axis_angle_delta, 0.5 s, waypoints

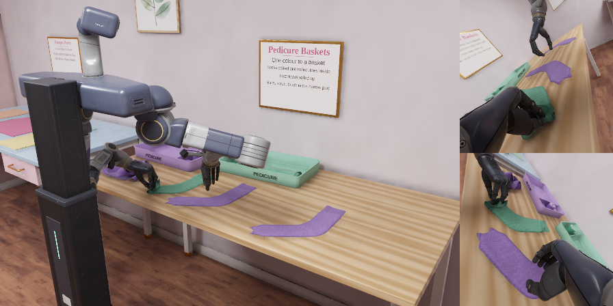R 427 -99 87, 0 1 -100, 71 70 1, 35, tips 15 22 124, 21 72 125, 4 71 125, -12 71 121, -28 74 109. L 387 195 21, 17 -30 -94, -55 76 -34, 0, tips 15 -40 125, 25 -49 125, 4 -52 126, -13 -48 122, -28 -49 109. Base. Camera -740 -1130 751, 75 58 -32, 61 -79 -2

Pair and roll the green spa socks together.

right position: 0.0 0.0 0.0; gripper: 3.5; thumb: 0.0 0.0 0.0; index: 0.1 0.1 0.0; middle: 0.0 0.1 0.0; little: 0.0 0.0 0.0
left position: 0.1 -0.1 0.5; rotation: 0.83 0.54 0.12 2.9; thumb: 0.4 -2.7 -1.1; index: -0.5 1.3 -0.6; middle: 0.1 0.7 -0.3; ring: 0.0 0.0 0.0; little: 0.0 0.0 0.0
base: 0.0 0.0 0.0
